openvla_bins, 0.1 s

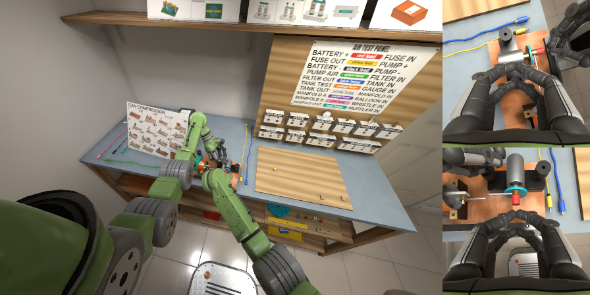R 12 164 800, 14 18 97, 96 20 -18, 0, tips 18 -6 146, 18 7 146, -18 6 146, -18 -7 146. L 0 67 854, 44 76 48, -49 65 -58, 0, tips 18 5 146, 18 -8 146, -18 -6 146, -18 7 146. Base. Camera 772, 0 -67 -74

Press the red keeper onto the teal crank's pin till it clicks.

128 128 127 128 128 128 0 128 128 128 128 128 128 128 128 128 128 128 128 128 130 129 128 128 128 0 128 128 128 128 128 128 128 128 128 128 128 128 128 128 128
